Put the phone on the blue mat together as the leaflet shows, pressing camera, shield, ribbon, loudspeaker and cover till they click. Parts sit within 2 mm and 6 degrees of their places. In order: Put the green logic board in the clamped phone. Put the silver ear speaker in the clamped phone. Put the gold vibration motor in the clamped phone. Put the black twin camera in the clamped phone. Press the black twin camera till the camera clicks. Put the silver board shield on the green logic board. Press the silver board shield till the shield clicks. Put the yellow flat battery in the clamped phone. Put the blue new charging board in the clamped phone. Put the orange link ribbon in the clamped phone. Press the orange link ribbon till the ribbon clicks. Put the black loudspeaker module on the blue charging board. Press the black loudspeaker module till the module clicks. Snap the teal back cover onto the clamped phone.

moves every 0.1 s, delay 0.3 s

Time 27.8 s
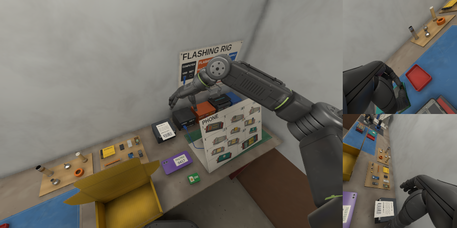C546 R511590345500600500401500515081t513490603i518589604m503590605r489590602l476588586e592563301 L329644224503600502536501407004t514473590i515451591m505462554r492465548l482465543e396568178

L485537475
L494530490
L499518497
L500507499
Lt500496498i501504499
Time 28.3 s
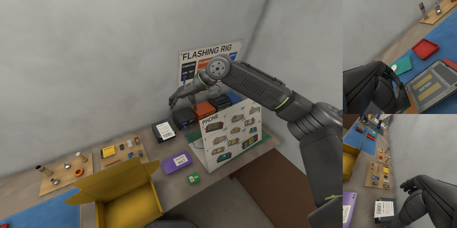C546 R511589345500600500401500515081t513490603i518589604m503590605r489590602l476588586e593563301 L318658206503600503547501412004t514473590i515451591m505462554r492465548l482465543e391582190

Lt500498499i501502500m500500501r500500501l500500501
Ll500500502
Li500503499m500501502r500500502l500501502
Lt500497499
L501500499500499501500
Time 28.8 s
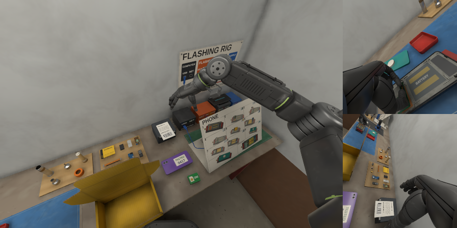C546 R511589345500600500401500515081t513490603i518589604m503590605r489590602l476588586e593563301 L317662205502600501548500412003t514473590i516451592m505462554r492465548l482465544e389585195

L501501499499498503500
L500503499498497505500
L500503500497497506500
L501503499497496506500
L501503500498496506500
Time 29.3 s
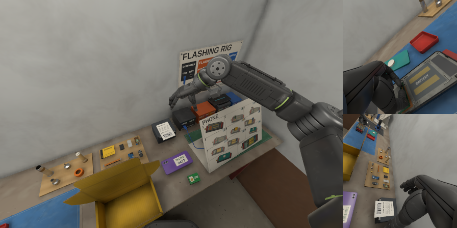C546 R511589345500600500401500515081t513490603i518589604m503590605r489590602l476588586e593563301 L317663205501600501549500413003t514473590i515452592m505464556r492465550l482466546e391585193

L501503499498496506500
L500503500498497506500
L500503499498497505500
hold
hold
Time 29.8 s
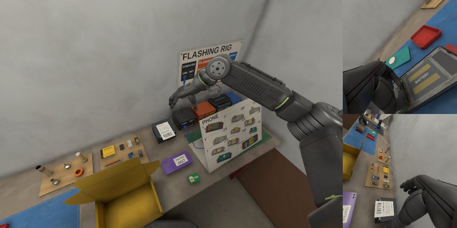C546 R511589345500600500401500515081t513490603i518589604m503590605r489590602l476588586e593563301 L317664205493600497553501415003t514473590i515452592m505464556r492465550l482466546e394585188

L502500500i501504498m500500501r500501501
L502501499
L501501499
L501502499
hold
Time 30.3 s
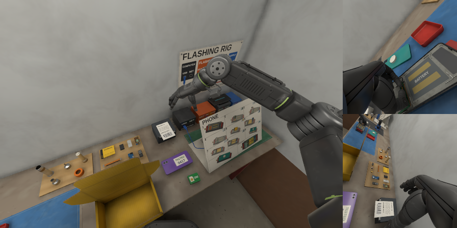C546 R511589345500600500401500515081t513490603i518589604m503590605r489590602l476588586e593563301 L316665205489599495555502417003t514473590i515452592m505464556r492465550l482466546e396585187

L501501500
hold
L501500499
L501500499
hold
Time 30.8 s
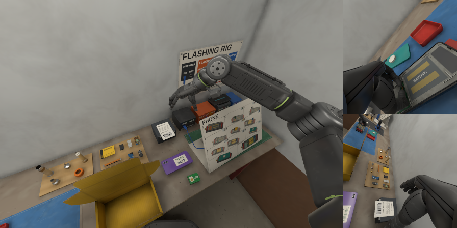C546 R511589345500600500401500515081t513490603i518589604m503590605r489590602l476588586e593563301 L317666205489599495555502417003t514473591i516452592m505464557r492466551l482466546e396586187

hold
Lt500498499i500502499
Lt500499500i500501500
Lt500501500i500499500
Lt500502500i500498500
Lt500503500i500497500
Lt500504500i500497500
Lt500501500i499496500m500500502r500500502l500500501
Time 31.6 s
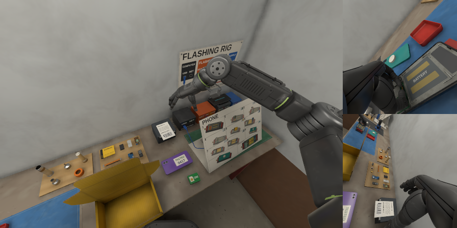C546 R511590345500600500401500515081t513490603i518589604m503590605r489590602l476588586e592563301 L317666205489599495555502417003t514473591i516451592m505464557r492466551l482466546e396586187

Lm500500504
Lt501499500m500500504l500500501
Lt501499500i500498500r500500502l500500501
L501498500l500500501
L501495500l500500501
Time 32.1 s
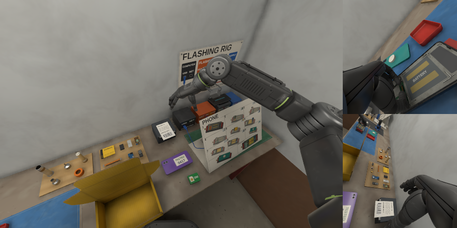C546 R511589345500600500401500515081t513490603i518589604m503590605r489590602l476588586e593563301 L317667205489599495555502417008t514476591i515447592m505464560r492466553l482466546e396586187

L501493499l501501502
Lr500500501l501501502
Li500501500m500500501
Ll500500501
hold
hold
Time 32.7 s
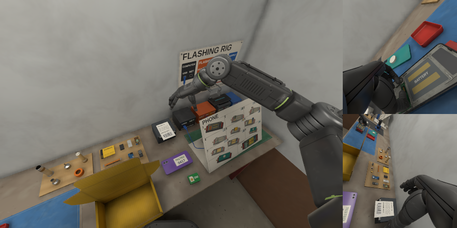C546 R511589345500600500401500515081t513490603i518589604m503590605r489590602l476588586e593563301 L317665205489599495555502417008t515475591i515445592m505464562r492466555l482467549e396585186

L501493500i500501500
L501485500t500495498i500506497m500500499r500500499
L503471504500501500500t500498500i500502500m500499500r500501500
L507460510500503500500t500496498i501504498m500500499
L517459528501507498500t501491496i502508496m500500498r500500498l500500498
L526464544501512497500t500501500i500501500m500500501r499500500l501500500e499461485
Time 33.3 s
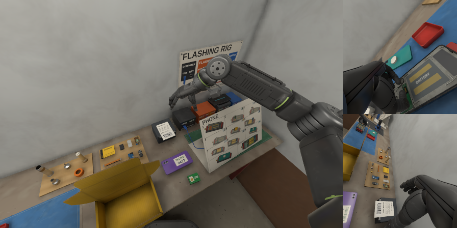C546 R511589345500600500401500515081t513490603i518589604m503590605r489590602l476588586e593563301 L317663205489599495555502417006t515474590i515448591m505464562r492466555l482467550e396584185

L533472558501515496500t500503502i499496502r500500501l500500501
L536478563501517495500
L537481565502517495500
L538482565502517495500
L538482565502517495500
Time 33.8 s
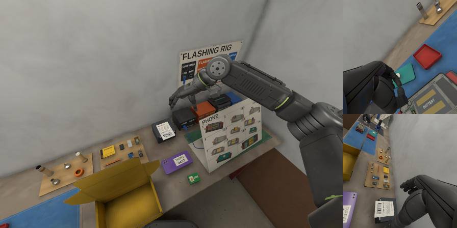C546 R511589345500600500401500515081t513490603i518589604m503590605r489590602l476588586e592563301 L323648218491599496546500411000t515471589i516452590m505463562r492467555l482467550e397569178

L539482565502517495500e480479518
L542483563502518496500
L546484561501519496500
L551485557501519497500
L555486553501520498500
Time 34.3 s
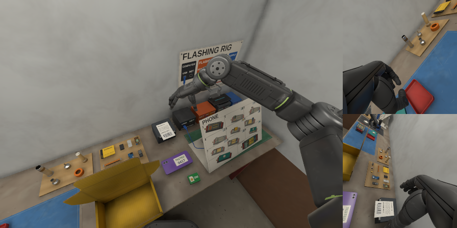C546 R511589345500600500401500515081t513490603i518589604m503590605r489590602l476588586e592563301 L339641245496600499523499403004t515472590i515449591m505463563r492467556l482467550e391558181

L559487550501520499500
L560487549501521500500
L561487548500520500500
L561488547500520499500
L561488547500520499500
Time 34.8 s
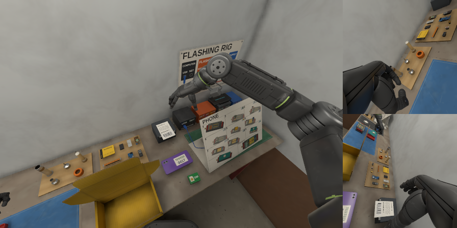C546 R511588344500600500401500515081t513490603i518589604m503590605r489590602l476588586e593563301 L359634269499600500496500400004t515472590i515449591m505463563r492467556l482467550e383549190

L562489546501521499500
L563494545501522499500
L564501543501524499500
L564513538500527499500
L563523533500530500500
